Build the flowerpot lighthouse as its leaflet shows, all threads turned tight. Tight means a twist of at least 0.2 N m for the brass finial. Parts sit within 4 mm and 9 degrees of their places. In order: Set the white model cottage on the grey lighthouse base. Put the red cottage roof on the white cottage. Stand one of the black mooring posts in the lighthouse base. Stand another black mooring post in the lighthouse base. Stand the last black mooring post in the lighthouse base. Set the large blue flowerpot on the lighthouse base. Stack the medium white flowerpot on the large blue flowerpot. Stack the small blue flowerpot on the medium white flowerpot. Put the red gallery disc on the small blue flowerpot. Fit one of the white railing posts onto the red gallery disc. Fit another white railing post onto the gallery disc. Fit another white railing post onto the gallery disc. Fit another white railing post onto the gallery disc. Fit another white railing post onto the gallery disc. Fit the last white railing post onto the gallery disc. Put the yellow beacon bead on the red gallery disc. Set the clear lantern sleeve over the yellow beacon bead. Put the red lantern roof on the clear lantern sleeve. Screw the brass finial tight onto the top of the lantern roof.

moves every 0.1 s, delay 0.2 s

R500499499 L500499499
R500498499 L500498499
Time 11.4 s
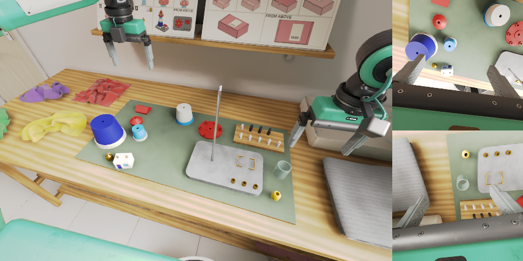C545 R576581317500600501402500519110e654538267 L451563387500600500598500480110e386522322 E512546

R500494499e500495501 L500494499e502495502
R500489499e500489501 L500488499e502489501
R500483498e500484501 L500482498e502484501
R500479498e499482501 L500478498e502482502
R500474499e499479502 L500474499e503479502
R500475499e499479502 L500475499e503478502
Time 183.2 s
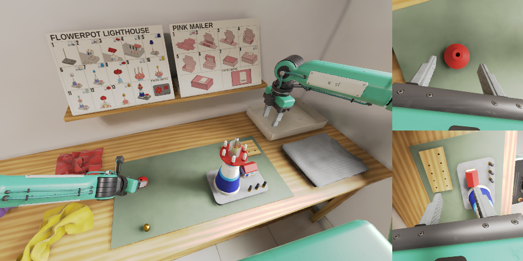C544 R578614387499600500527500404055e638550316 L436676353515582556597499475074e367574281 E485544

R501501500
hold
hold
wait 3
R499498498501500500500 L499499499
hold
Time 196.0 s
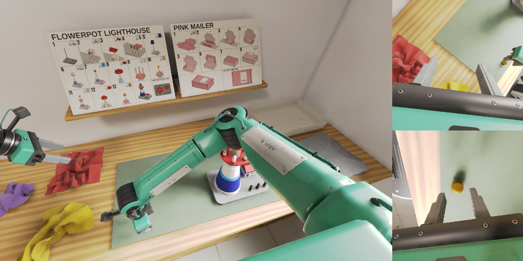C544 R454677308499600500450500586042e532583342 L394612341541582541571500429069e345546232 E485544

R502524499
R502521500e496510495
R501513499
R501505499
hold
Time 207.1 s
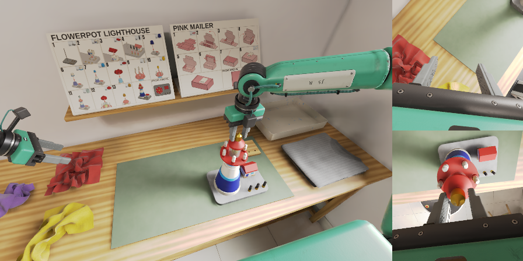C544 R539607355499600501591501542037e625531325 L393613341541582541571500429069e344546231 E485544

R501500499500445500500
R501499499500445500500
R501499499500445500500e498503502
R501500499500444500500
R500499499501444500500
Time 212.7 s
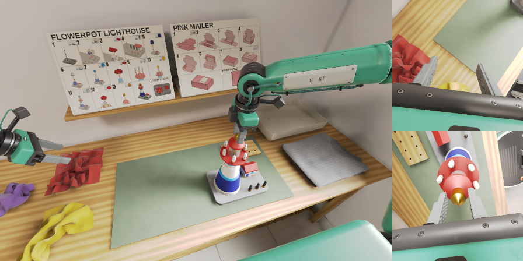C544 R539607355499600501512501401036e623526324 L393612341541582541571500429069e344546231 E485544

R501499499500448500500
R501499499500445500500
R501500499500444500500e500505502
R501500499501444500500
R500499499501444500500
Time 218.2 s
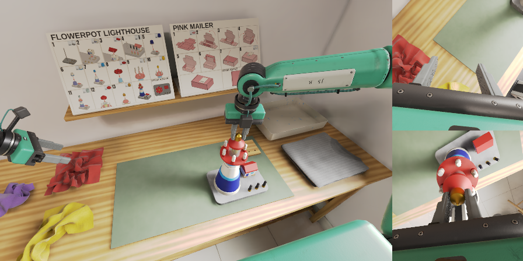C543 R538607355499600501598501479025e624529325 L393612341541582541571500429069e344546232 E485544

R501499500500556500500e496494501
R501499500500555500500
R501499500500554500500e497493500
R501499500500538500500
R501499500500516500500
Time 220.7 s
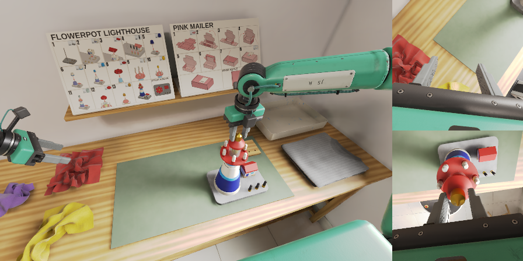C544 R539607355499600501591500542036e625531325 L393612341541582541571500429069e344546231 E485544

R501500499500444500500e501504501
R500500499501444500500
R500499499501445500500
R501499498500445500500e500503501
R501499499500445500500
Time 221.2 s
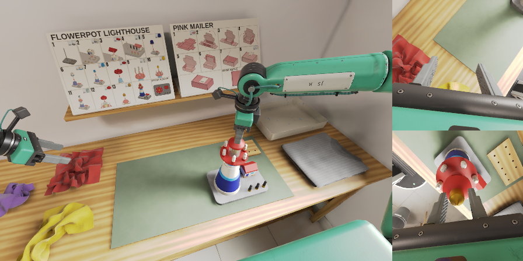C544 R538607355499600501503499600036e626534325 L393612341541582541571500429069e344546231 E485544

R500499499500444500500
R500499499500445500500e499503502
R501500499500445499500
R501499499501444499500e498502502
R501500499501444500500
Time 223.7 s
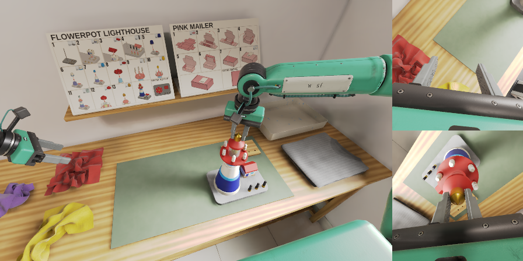C544 R539607355499600501409499541025e626536326 L393612341541582541571500429069e344546232 E485544

R500500499500556501500
R500500499500556500500
R500500499500556500500e498496501
R499500500500555501500
R499500500500555501500
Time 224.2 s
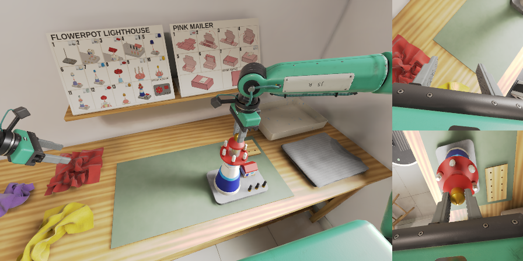C543 R539607355499600501496499600025e626534325 L393612341541582541571500429069e344546232 E485544

R500499500500556501500e498495500
R500499500500556500500
R500499500500556500500
R500499500501555500500e497495501
R500499500501556500500
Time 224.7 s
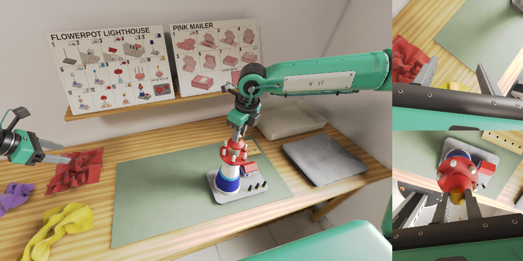C543 R539607355499600500582500557025e625532325 L393612341541582541571500429069e344546232 E485544

R500499501501556500500e497494501
R500499501500556501500
R501499501500555501500e497494500
R501499501500555500500
R501499500501556500500
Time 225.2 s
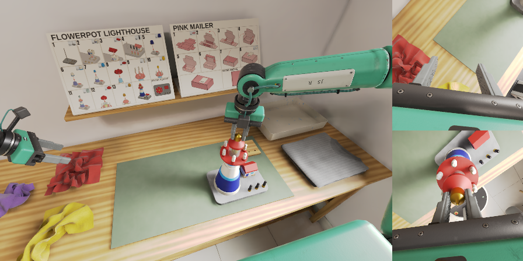C543 R539607355499600500592501460025e624529325 L393612341541582541571500429069e344546232 E485544

R501499500501556500500e495494501
R501499500500554500500
R501499500500538500500
hold
hold
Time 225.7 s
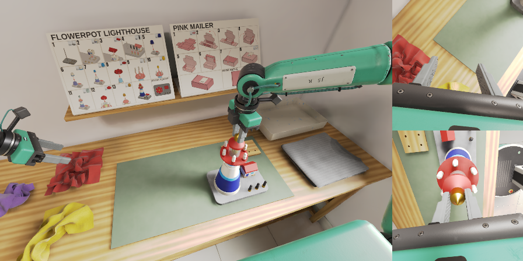C543 R538607355499600501519501402025e623526325 L393612341541582541571500429069e344546232 E485544

R501499500500500500500
R501499500500500500511
hold
R501499499500498500500
R501499499500482500500
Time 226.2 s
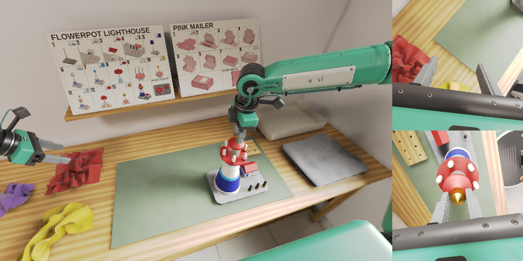C543 R538607355499600501512501401037e623526325 L393612341541582541571500429069e344546232 E485544

R501500498500461500500e501503501
R501500499500448500500
R501500499501445500500
R501499499501444500500e501505501
R500499499500444500500
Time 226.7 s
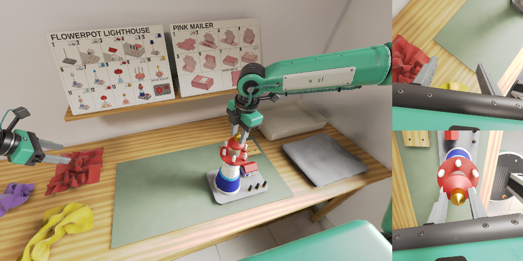C544 R539607355499600501564501423036e624529325 L393612341541582541571500429069e344546231 E485544

R500499499500444500500
R501500499500444500500e501504501
R501499499501445500500
R501499499501445500500
R501500498500444499500e500504502
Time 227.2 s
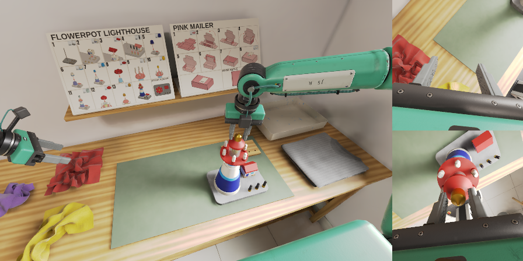C544 R539607355499600501599501513036e625531325 L393612341541582541571500429069e344546231 E485544

R501500499500444499500
R500499499500444500500
R500499499500445500500e501503501
R501499499500445500500
R501499499500444500500
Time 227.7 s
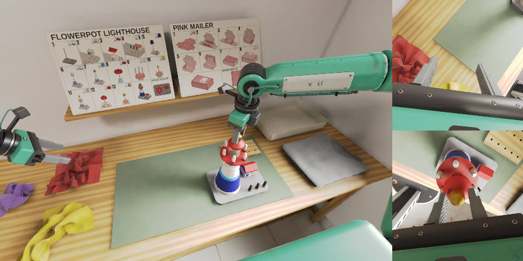C544 R539607355499600501551500586036e626533325 L393612341541582541571500429069e344546231 E485544

R501500499500445500500e498503502
R500499499500444500500
R500499499501444500500
R500499499501445500500e499505502
R501500498500445500500
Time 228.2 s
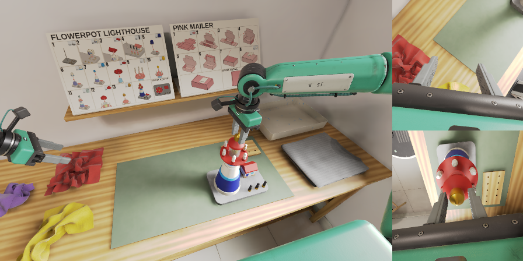C544 R539607355499600501454499589036e626535325 L393612341541582541571500429069e344546231 E485544

R501499499500444500500e497501502
R501500499500444500500
R501499499500445499500
R501499499501445499500e499503502
R501499499501446500500
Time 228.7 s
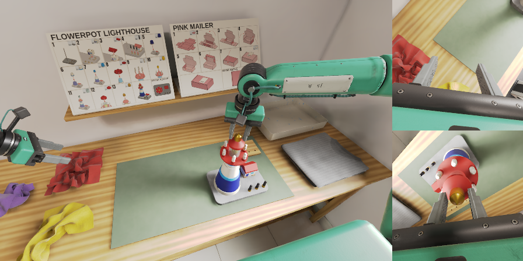C544 R538607355499600501400498509036e626536326 L393612341541582541571500429069e344546231 E485544

R501499499500462500500
hold
R500500499500497500500
R500500499500500500464
hold
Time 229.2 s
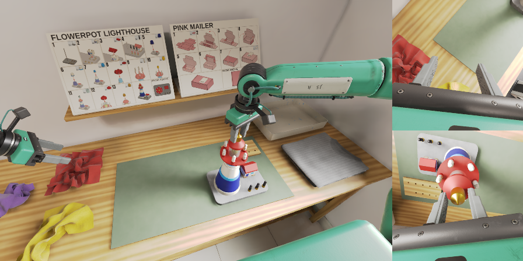C544 R539607355499600501420500440036e627538326 L393613341541582541571500429069e344546231 E485544

hold
hold
R501499498500502500500
R501499498500518500500e497496501
R501499498500539500500
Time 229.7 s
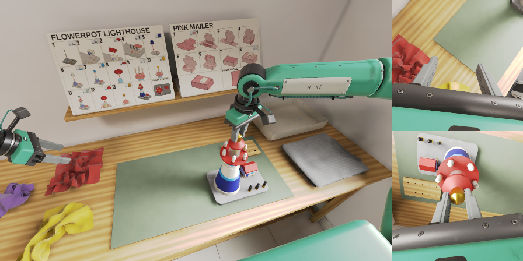C544 R538607355499600501420500440025e626538326 L393613341541582541571500429069e344546231 E485544

R501499498500552500500
R501499498500555501500e497498501
R500499498500556501500
R500499498500556501500e497496501
R500499498500556501500
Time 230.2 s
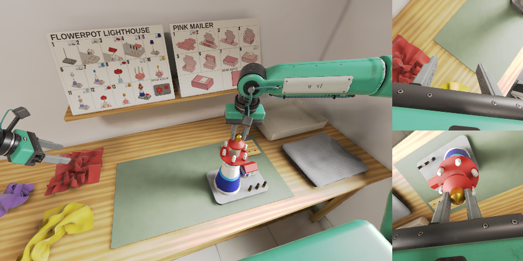C544 R539607355499600501401499512025e626537325 L393612341541582541571500429069e344546231 E485544

R500499498500556501500e497497501
R499499499500556501500
R499499499500556501500e497496501
R499499499500555501500
R499499499500555501500e496495501
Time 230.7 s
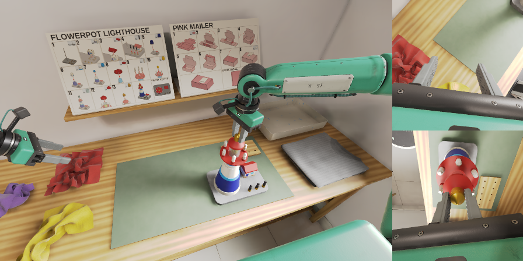C544 R539607355499600501467499594025e626535325 L393612341541582541571500429069e344546231 E485544

R499499500500556501500
R499499500500556501500
R499499500500556501500e497496501
R499499500500556500500
R499499501500555500500
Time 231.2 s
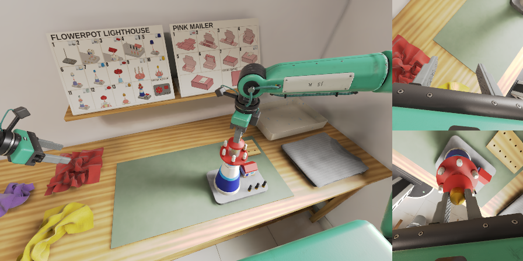C543 R539607355499600501554500584025e625533325 L393612341541582541571500429069e344546232 E485544

R500499501501555501500e497494500
R500499501501556501500
R500499501501556500500
R500499501500556500500
R501499501500556500500e496494501
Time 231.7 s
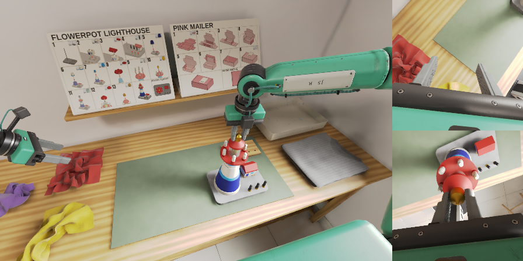C543 R539607355499600501600501500025e625530325 L393612341541582541571500429069e344546232 E485544

R501499501501556500500
R501499500501555500500
R500499499500544501500e496496501
R501499499500498500500
hold
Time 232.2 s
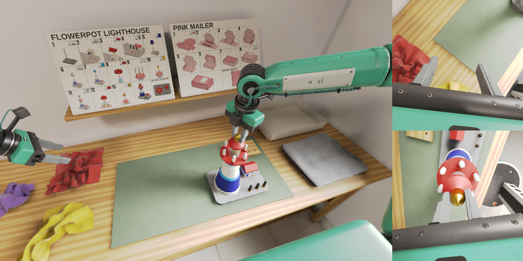C544 R539607355500600501556501417026e624528325 L393612341541582541571500429069e344546232 E485544

hold
hold
hold
R501499499500509500500
R501499499500518500500
R501499499500515500500
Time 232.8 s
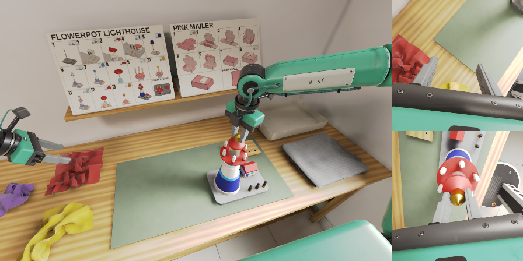C544 R539607355500600501563501422025e624528325 L393612341541582541571500429069e344546231 E485544

R500499499500507500500
hold
hold
hold
hold
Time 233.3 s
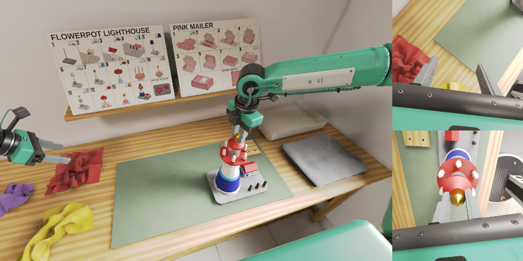C544 R539607355500600501549501413025e624528325 L393612341541582541571500429069e344546231 E485544

hold
hold
hold
R500499499501500500512
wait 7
R501500499
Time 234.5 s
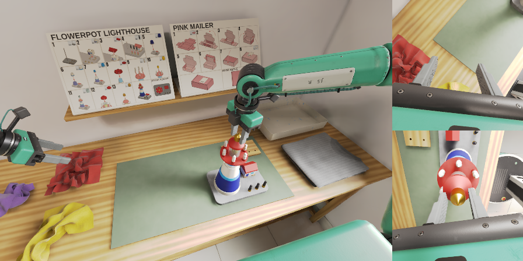C544 R539607355500600501549501413037e624528325 L393612341541582541571500429069e344546231 E485544

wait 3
R501485499
R501472499
R501469500
R505475502
R517480512e509497491
R530485523e514502488
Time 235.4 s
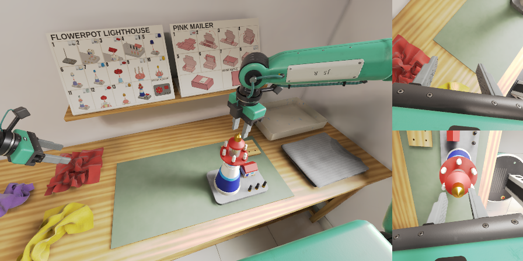C544 R539599355500600502549501413037e625525323 L393612341541582541571500429069e344546231 E485544

R541493531e517509488
R547501535e517513489
R549509537e514513491
R547515536
R543519533e507518499
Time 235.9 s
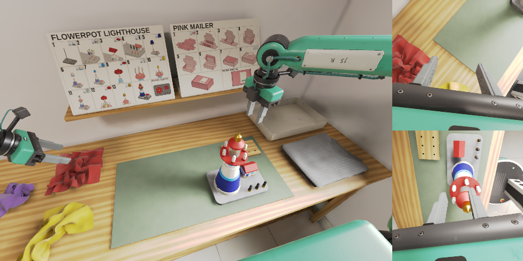C544 R557594370500600501549501413037e634529316 L393612341541582541571500429069e344546232 E485544

R539521530500499499500e506522501
R533520524
R527517520
R519513514
R513510509
